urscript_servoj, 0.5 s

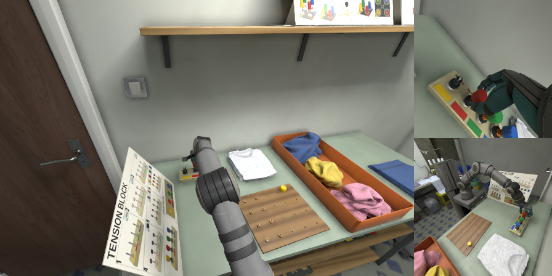R joints -15 48 -24 68 31 33 -20, 670 18 887, -2 -1 -100, 100 4 -2, 28, tips 13 19 104, 20 59 105, 6 60 106. Torso joints 491. Base. Camera 25 135 1482, 80 -22 -56, -27 -96 0
servoj([-0.2560, 0.8370, -0.4215, 1.1875, 0.5415, 0.5737, -0.3431])
rq_move(167)
set_thumb([0.013, 0.019, 0.104])
set_index([0.020, 0.059, 0.105])
set_middle([0.006, 0.060, 0.106])
set_torso([0.491])
set_base([0.000, 0.000, 0.0000])

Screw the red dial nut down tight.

servoj([0.1147, 1.0141, -0.0172, 0.8009, 0.6158, 0.9828, -1.1537])
rq_move(165)
set_index([0.020, 0.060, 0.105])
set_base([0.000, 0.000, 0.0001])
